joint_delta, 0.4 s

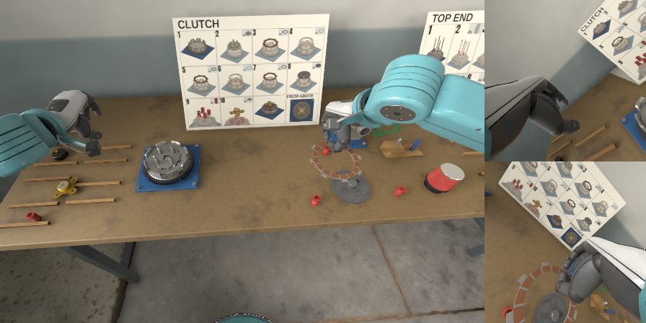R joints 74 55 -65 123 50 -85 63, 497 -225 920, -7 0 -100, 100 0 -7, 3, tips 18 33 107, 19 58 108, 7 44 67. L joints 58 66 -58 123 14 -62 71, 576 305 943, 45 5 -89, -89 -6 -46, 24, tips 15 -19 125, 15 -74 125, 6 -44 74. Torso joints 255. Base. Camera 164 -5 1301, 61 -4 -79, -7 -100 0

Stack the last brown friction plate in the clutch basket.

R499502501500501502499497t500503498i501496498m500500500 L501499500501499498500501t500500500i500500500m500500500 B496586502
